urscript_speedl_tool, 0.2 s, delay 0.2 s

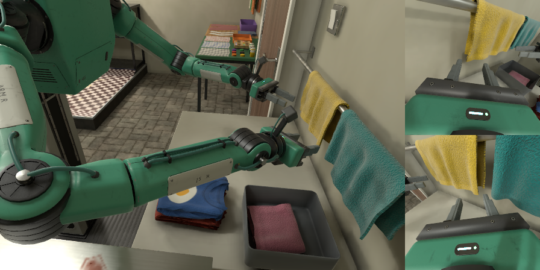R 272 353 508, 82 27 51, 53 0 -85, 50. L 304 354 768, 71 14 -69, -70 0 -72, 50. Base. Camera 571, 1 55 84, 100 -3 0

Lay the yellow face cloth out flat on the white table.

speedl(in_tool([0.004, 0.002, 0.028, 0.00, 0.00, 0.00]), a=5) # right
rq_move(138) # right
speedl(in_tool([-0.003, -0.003, 0.034, 0.00, 0.00, 0.00]), a=5) # left
rq_move(138) # left
set_base([0.000, 0.000, 0.00])
